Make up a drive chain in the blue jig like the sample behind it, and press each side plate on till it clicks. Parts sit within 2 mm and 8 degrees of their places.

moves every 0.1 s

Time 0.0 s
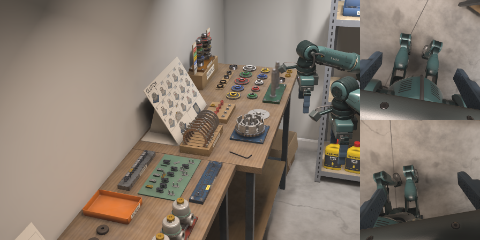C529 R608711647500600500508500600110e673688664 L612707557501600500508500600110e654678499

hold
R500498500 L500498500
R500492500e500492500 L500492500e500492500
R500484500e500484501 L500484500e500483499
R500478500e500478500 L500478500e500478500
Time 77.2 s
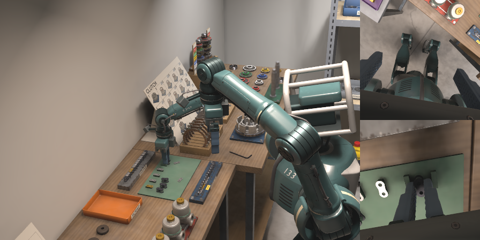C529 R471782668500600500529500596014e542702670 L516680537501600500495500600110e565651486

R500491500
R501482499500501500500
R505479495500506500500
R511481490500514500500
R518488481500526500500e518491508
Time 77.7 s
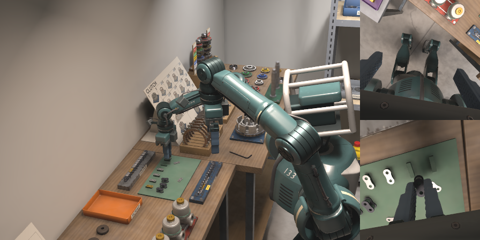C529 R475773665500600500543500590014e546698672 L516680537501600500495500600110e565651486

R525496474499536500500e520491509
R531500469499543500500e520483504
R534500465500548500500
R535499464500550499500
R535500464499550499500
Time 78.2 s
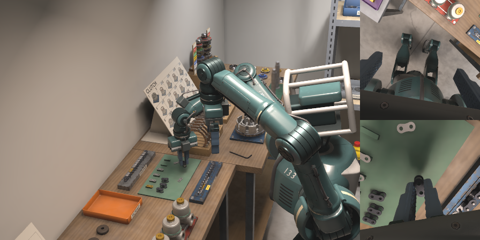C529 R491773650500600501593500536014e556690674 L516680537501600500495500600110e565651486

R533500467499547500500e514491501
R530500470500542500500e511492500
R523500477500533499500
R515500484500522499500
R508500492499512500500
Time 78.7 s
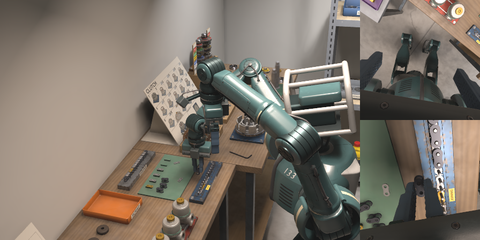C529 R505773636501600501595500470014e560685673 L516680537501600500495500600110e565651486

hold
R500500500500501500500
hold
hold
R503500498
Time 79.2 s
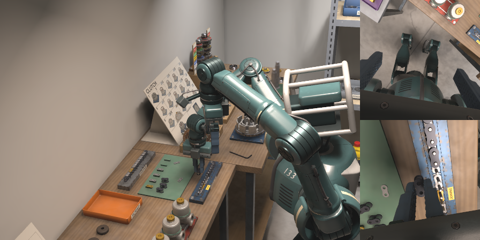C529 R506773636500600501594500466014e561685673 L516680537501600500495500600110e565651486

R508500497500499500500
R512499496
R514500495500499500500
R512501495500499500500
R509501496
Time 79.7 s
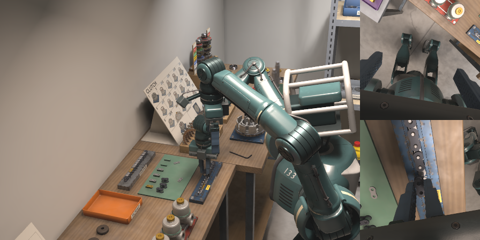C529 R512773634500600501594500467014e564684675 L516680537501600500495500600110e565651486

R505502498
R501503500
R500504500
R500504500
R500504500
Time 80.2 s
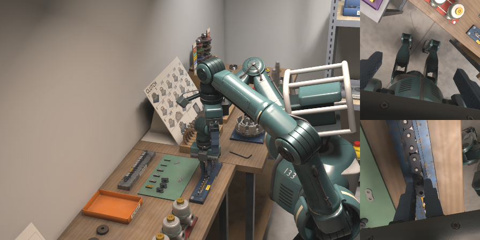C529 R513775633500600501595500467014e564685675 L516680537501600500495500600110e565651486

R500503500
hold
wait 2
R500501500
R500504500
R500506500
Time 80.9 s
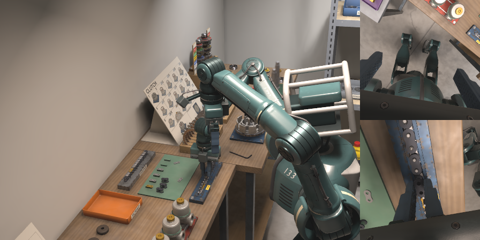C529 R513776633500600501595500467014e563685675 L516680537501600500495500600110e565651486

R500507500
R500506500
R500505500
hold
hold
